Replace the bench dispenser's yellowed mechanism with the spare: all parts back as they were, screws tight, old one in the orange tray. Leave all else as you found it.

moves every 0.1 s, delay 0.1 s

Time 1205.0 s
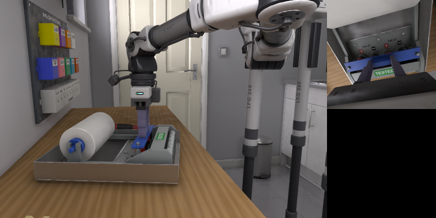C510 R488549428499600500507500600048e550473365

hold
hold
R500506500
R500502500
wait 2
R500500500
R500498500
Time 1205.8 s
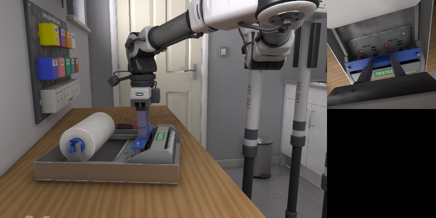C510 R488549428500600500507500600047e550473365

hold
hold
hold
R500501500
R500504500
R500507500
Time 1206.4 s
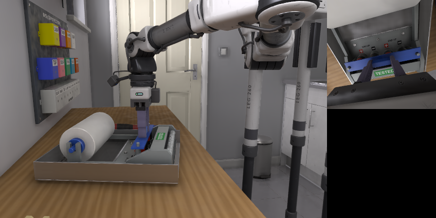C510 R488549428500600500507500600047e550473365

R500509500
R501511500
R501514500
hold
hold
hold
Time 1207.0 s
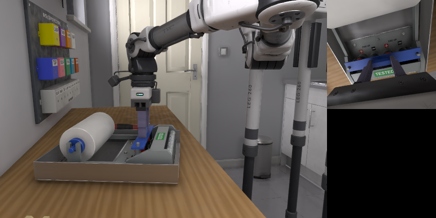C510 R488549428499600499507501600048e550473365

R501511500
R501508500
R500505500
R500502500
hold
hold
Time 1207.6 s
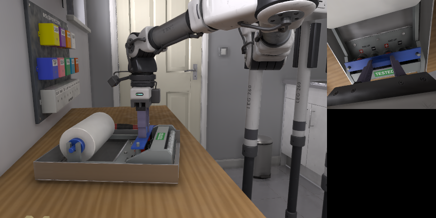C510 R488549428500600499507501600047e550473365

R501502500501500500511
hold
hold
R500502500501500499500
R500502499
hold
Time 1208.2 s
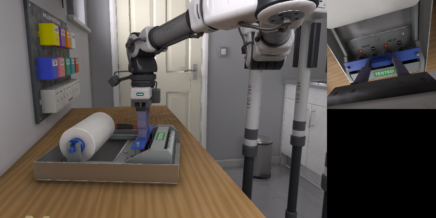C510 R488549428500600500507500600058e550473365

R500500499
R500492499
R500481499
R500472499
R502468500
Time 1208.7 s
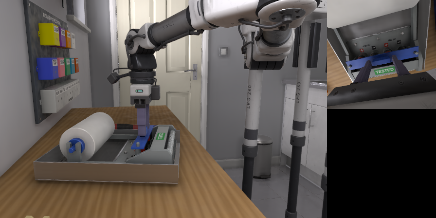C510 R488544428500600500507500600058e552470365

R505467499
R510466499
R518463498
R525461498e524496497
R525466498e520508494
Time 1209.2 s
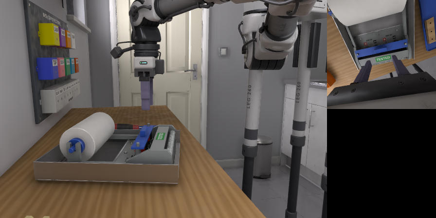C510 R494526428500600500507500600058e561463366

R520476498e514509495
R511488499e508503498
Re502500500
hold
hold
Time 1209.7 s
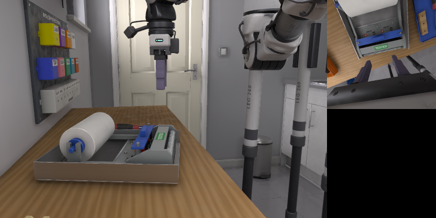C510 R501517427500600500507500600058e565465364

hold
hold
hold
hold
hold
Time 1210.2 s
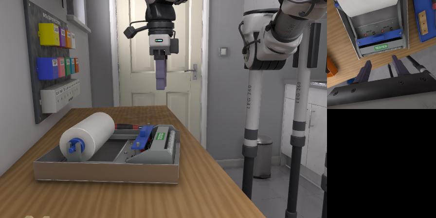C510 R501517427500600500507500600058e565465364

hold
hold
hold
hold
hold
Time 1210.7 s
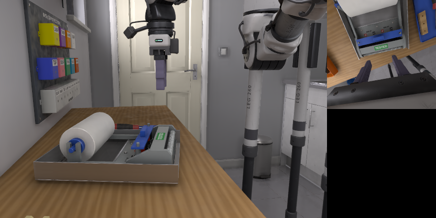C510 R501517427500600500507500600058e565465364

done
